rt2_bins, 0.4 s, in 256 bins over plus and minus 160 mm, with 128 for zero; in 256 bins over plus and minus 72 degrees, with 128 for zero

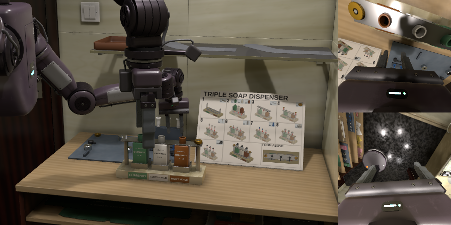R 389 -469 447, 0 0 -100, 0 -100 0, 110. L 589 387 161, 7 7 -100, -98 17 -5, 36. Base. Camera 306 -1300 721, 15 95 -28, 99 -15 1

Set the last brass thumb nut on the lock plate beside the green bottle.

0 128 128 128 128 128 128 0 87 189 110 134 125 121 164 128 128 128
